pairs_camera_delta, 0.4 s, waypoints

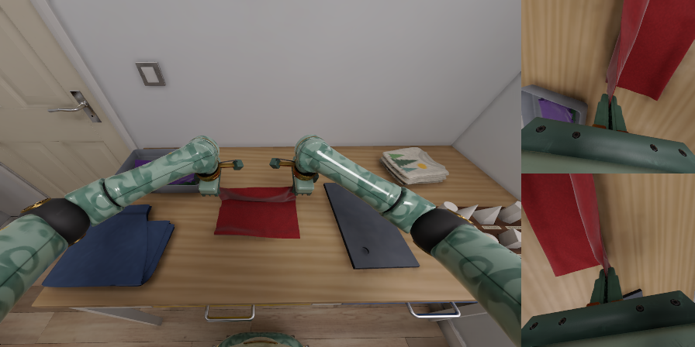R 119 53 617, -3 49 87, -1 -87 49, 2. L -150 56 618, -3 50 87, 0 87 -50, 2. Base. Head 0 46. Camera 599, 0 -70 -72

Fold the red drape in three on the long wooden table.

R: position x=+0 y=+35 z=-3 rotation rx=+2.3 ry=+0.1 rz=+0.0 grip=+3 | L: position x=+0 y=+34 z=-2 rotation rx=+2.0 ry=-0.4 rz=+0.0 grip=+3 | base forward=+0 left=+0 turn_left=+0.0
